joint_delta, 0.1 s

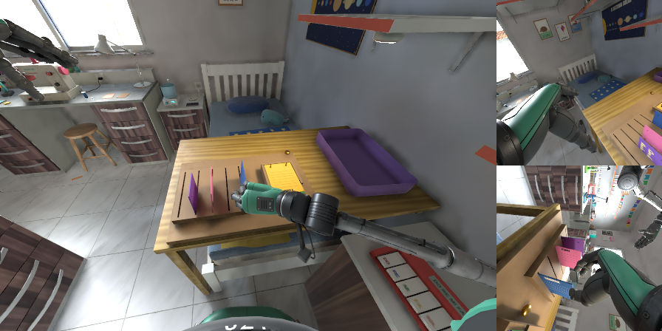R joints 30 55 -58 135 23 -34 -32, 401 -15 157, 80 15 -58, -12 99 9, 35, tips 15 22 125, 24 71 126, 6 72 126, -10 41 66, -21 39 60. L joints 51 45 16 98 68 -100 10, 491 387 456, 25 -42 -87, -95 6 -30, 96, tips 15 12 123, 21 -106 124, 4 -106 125, -13 -107 122, -28 -104 102. Torso joints 334. Base. Head -2 41. Camera 104 -3 555, 73 -2 -69, -3 -100 0

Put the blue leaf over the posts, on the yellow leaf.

R499500500500500500500499t500500500m500500500r500500499l500500500 Lt500500500i500500500m500500500 B500500500
